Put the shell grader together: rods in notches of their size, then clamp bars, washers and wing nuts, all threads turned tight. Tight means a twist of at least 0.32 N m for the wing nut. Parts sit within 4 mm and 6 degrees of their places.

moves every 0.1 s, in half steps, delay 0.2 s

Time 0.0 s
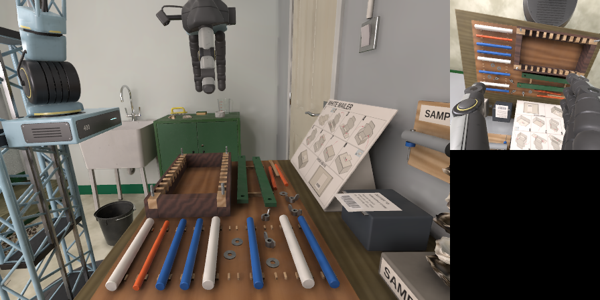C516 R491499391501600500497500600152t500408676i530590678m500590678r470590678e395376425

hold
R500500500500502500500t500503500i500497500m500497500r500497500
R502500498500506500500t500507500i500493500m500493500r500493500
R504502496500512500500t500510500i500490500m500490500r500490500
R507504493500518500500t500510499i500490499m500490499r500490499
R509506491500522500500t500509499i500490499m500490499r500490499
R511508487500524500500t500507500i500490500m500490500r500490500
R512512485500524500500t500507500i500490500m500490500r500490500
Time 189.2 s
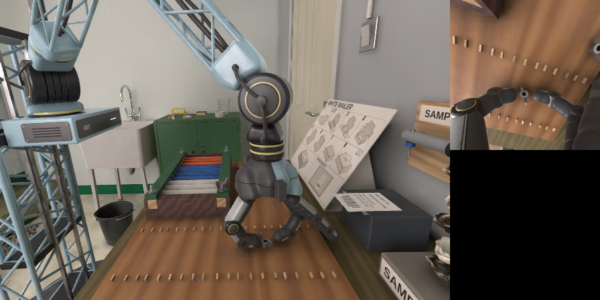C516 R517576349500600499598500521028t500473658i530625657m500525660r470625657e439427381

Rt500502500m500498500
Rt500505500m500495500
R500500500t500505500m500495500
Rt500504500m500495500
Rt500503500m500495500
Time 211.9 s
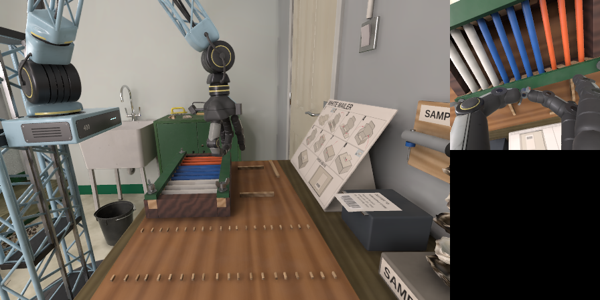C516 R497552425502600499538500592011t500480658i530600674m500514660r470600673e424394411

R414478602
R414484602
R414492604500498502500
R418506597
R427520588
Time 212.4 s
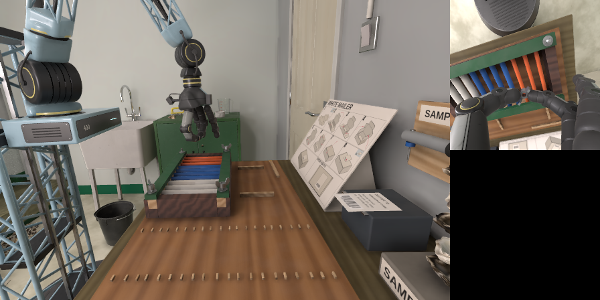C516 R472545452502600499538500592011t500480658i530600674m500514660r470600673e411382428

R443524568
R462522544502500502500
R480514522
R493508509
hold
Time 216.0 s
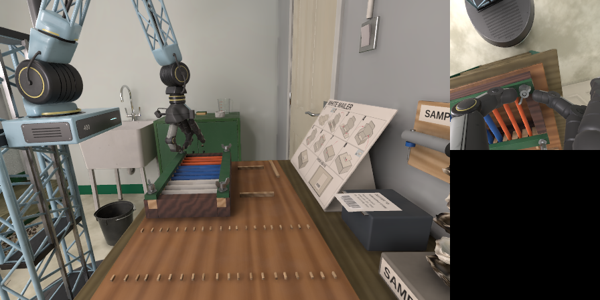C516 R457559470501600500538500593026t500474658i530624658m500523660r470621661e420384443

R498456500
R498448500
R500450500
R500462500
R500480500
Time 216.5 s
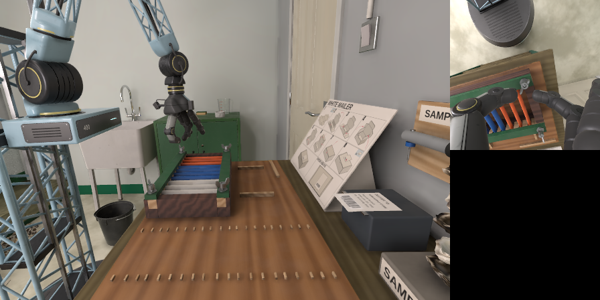C516 R457551470501600500538500593025t500475658i530625657m500523660r470624657e411380441

hold
R500500500
hold
hold
Rt500496505i500497502m500504504r500498502
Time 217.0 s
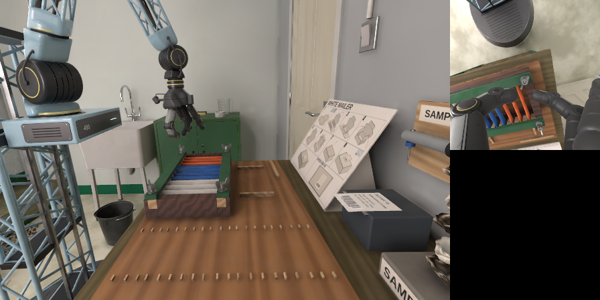C516 R457546470501600500538500593025t500475658i530625657m500523660r470624657e406377440

Rt500479516i500488509m500521515r500489509
Rt500454521i500478515m500546520r500477516
Rt500445514i500472517m500557513r500471518
Rt500456503i500477512m500540503r500477512
Rt500472497
Rm500510497
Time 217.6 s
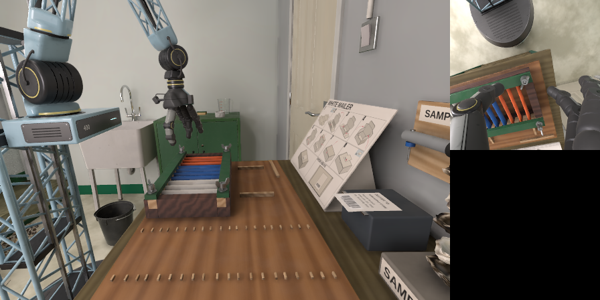C516 R457546470501600500538500593108t500436680i530604671m500567681r470604672e406377440

Rt500494498r500498501
Ri500497501m500501499r500498501
Rt500503499i500494501m500495500r500495501
R500498500500498500500t500506499i500491500m500491500r500492500
R500498500500494500500t500509500i500490500m500490500r500490500
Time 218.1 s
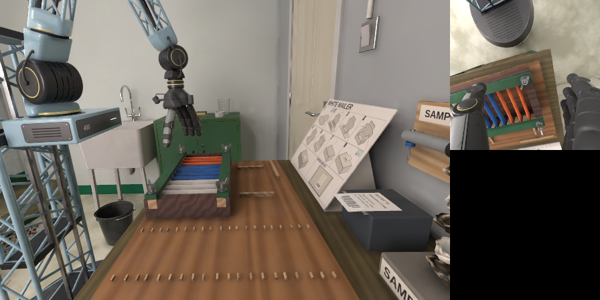C516 R457546470501600500538500593152t500409677i530590678m500589678r470591678e406377440

R502496502500492500500t500510500i500490500m500490500r500490500
R502496502500490500500t500509500i500490500m500490500r500490500
R500496502500488500500t500508500i500490500m500490500r500489500
R498498502500488500500t500506500i500489500m500489500r500490500
R500498502500490500500t500507500i500489500m500489500r500490500
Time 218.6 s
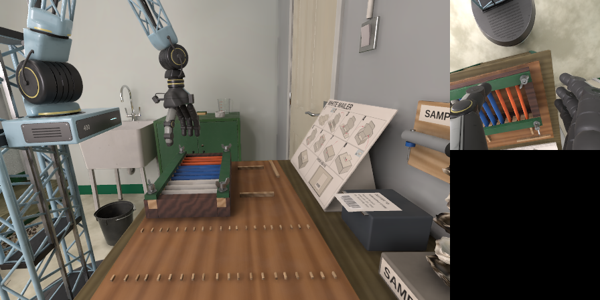C516 R457545471501600500533500595129t500421677i530575678m500574678r470576679e405377440

R500498502500490500500t500507499i500489500m500489500r500489500
R500496502500490500500t500508499i500489500m500489500r500489500
R500496502500490500500t500509499i500489500m500489500r500489500
R502498504500488500500t500509500i500488500m500488500r500489500
R500500504500488500500t500510500i500488500m500488500r500489500
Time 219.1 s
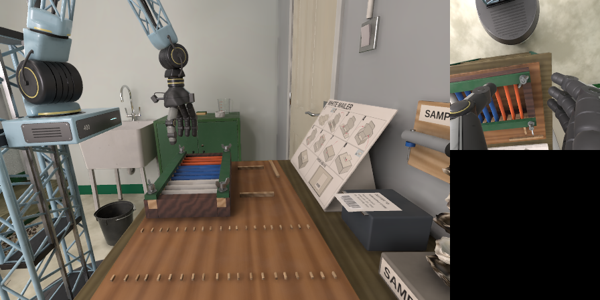C516 R457544471501600500523500597103t500431676i530558678m500557678r470559678e405377439

R500498504500488500500t500510500i500488500m500488500r500489500
R500498504500490500500t500511500i500489500m500489500r500489500
R502498504502490500500t500510500i500489500m500489500r500489500
R500500504502490500500t500510500i500489500m500490500r500488500e503504488
R500500504500490500500t500511500i500495500m500494500r500494500
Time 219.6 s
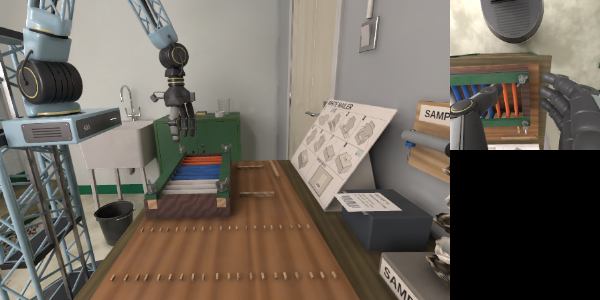C516 R457544472501600500513500599072t500444676i530541678m500540678r470543679e405377439

R500500504500490500500t500512500i500495500m500496500r500494500
R503498506500488500500t500512500r500496500
R500498504500488500500t500512500
R500500504500488500500t500504499i500496499m500497499r500496499
R500502504500490500500t500501500i500499500m500499500r500499500
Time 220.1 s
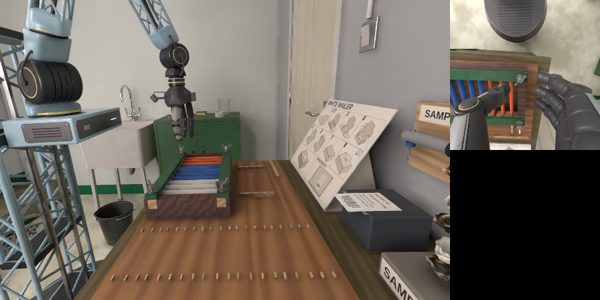C516 R457544473501600500504500600046t500460676i530530678m500530678r470531679e406378437

R502500504500490500500t500502500
R500500502500490500500t500506499i500499500m500498500r500498500
R500500502500488500500t500501500i500501500m500501500r500500499
R500502504500488500500t500502500r500501500
R502502504500490500500r500501500
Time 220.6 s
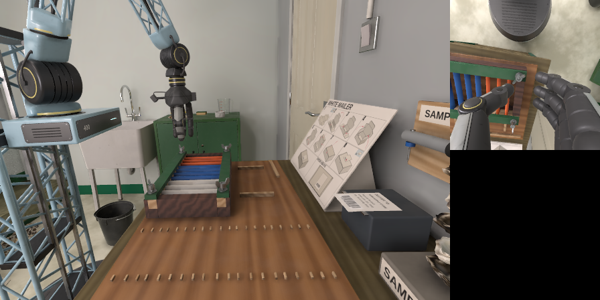C516 R457544474501600500494500600038t500467676i530528678m500528678r470529678e407378436

R500502504500490500500
R500502504500490500500
R500502504500490500500
R500502502500488500500
R500502502500490500500
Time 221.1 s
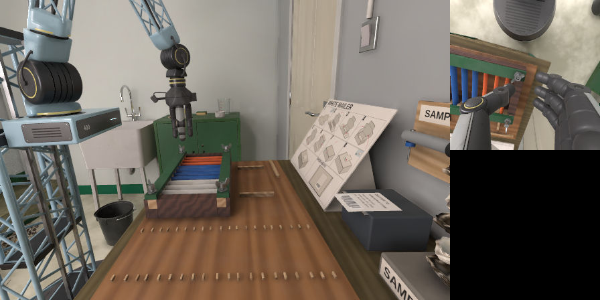C516 R458544475501600500484500599037t500468676i530529678m500529678r470529678e408379435

R500504502500492500500
R500504504500494500500
R500504502500496500500
hold
hold
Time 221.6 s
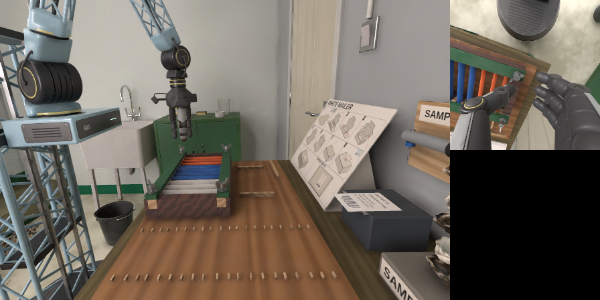C516 R458545476501600500476500597037t500469676i530529678m500529678r470529678e409380435

hold
R506520517500488500500
R510538533500478500500
R510548533500480500500
R506540515500488500500
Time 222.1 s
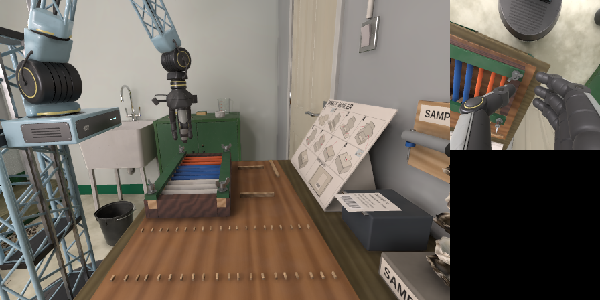C516 R458548478501600500471500596037t500469676i530529678m500529678r470529678e411380435

R503524488
R506512465
R497504454
R481500456
R466500467
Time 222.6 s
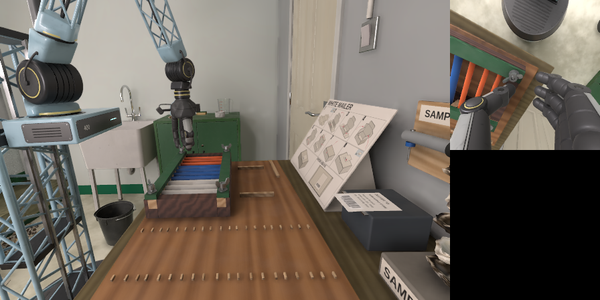C516 R460555477500600500464500593037t500469676i530529678m500529678r470529678e421386436

R456500481
R452500501
R456498519
R470498535
R483500544
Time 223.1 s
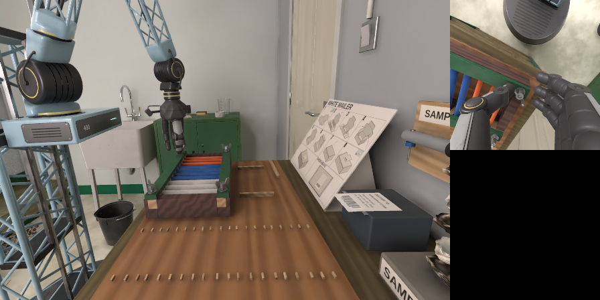C516 R451555472501600500464500593038t500468676i530529678m500529678r470529678e416383435

R505500548t500502500
R521500544
R537500530
R546500515t500502500
R548500493
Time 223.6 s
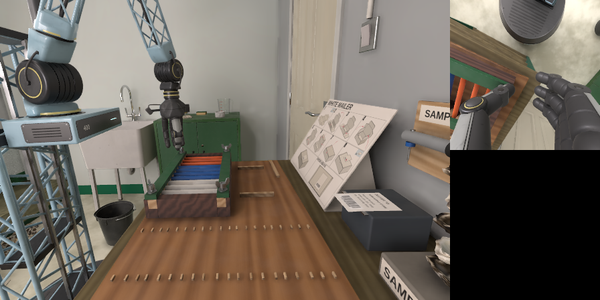C516 R450555482500600500464500593038t500468676i530529678m500529678r470529678e417383442

R544500475
R528502461t500499500e504508463
R513500452e494502464
R491500453t500498500e483494474
R473500459
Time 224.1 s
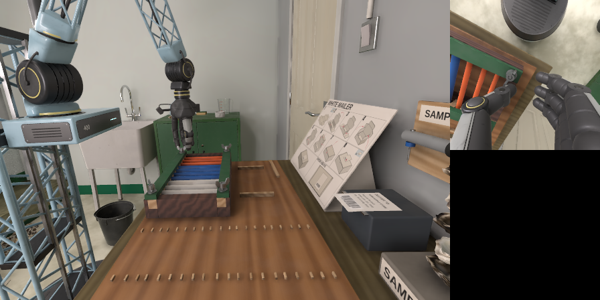C516 R460555479500600500464500593035t500471676i530529678m500529678r470529678e422386437

R459500474t500498500
R453500491t500498500
R453500511
R461500526t500499500
R476500541
